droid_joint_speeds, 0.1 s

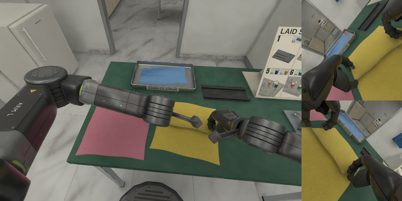R joints 44 66 -62 139 30 -73 58, 370 -215 15, 5 -5 -100, 97 22 4, 0, tips 17 41 123, 25 55 125, 8 55 125, -10 43 56, -22 42 51. L joints 80 19 -94 120 39 -93 86, 392 -12 36, 2 9 -100, -98 22 0, 35, tips 15 -22 124, 24 -72 125, 6 -72 125, -10 -41 66, -21 -39 60. Torso joints 283. Base. Head 6 49. Camera 92 6 517, 62 7 -78, 10 -100 -1

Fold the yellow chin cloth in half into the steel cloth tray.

[0.00, 0.00, 0.00, 0.00, 0.00, 0.00, 0.00, 1.00, 0.000, 0.000, 0.000, 0.000, 0.000, 0.000, 0.000, 0.000, 0.000, 0.000, 0.000, 0.000, 0.000, 0.000, 0.000, -0.03, 0.00, -0.03, -0.02, -0.05, 0.03, 0.00, 0.66, 0.003, -0.045, -0.003, 0.000, 0.051, 0.000, 0.000, 0.042, -0.003, 0.000, 0.000, 0.000, 0.000, 0.000, 0.000, 0.000, 0.000, 0.000, 0.00, 0.00, 0.00]
